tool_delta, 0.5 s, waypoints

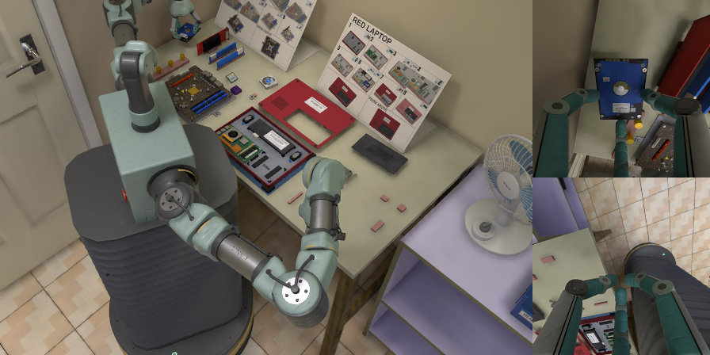R 140 1146 712, 0 100 0, -100 0 2, 14, tips 0 -15 146, 13 7 146, -13 7 147. L -296 1255 1678, 0 100 0, 100 0 3, 61, tips 0 39 147, 35 -23 147, -29 -17 146. Base. Camera 2136, 1 79 61, 100 -1 0

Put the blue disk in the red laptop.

R500500500500500500501t500500500i500500500m500500500 L400482477500500493485t500491498i493507498m505503499 B500500500
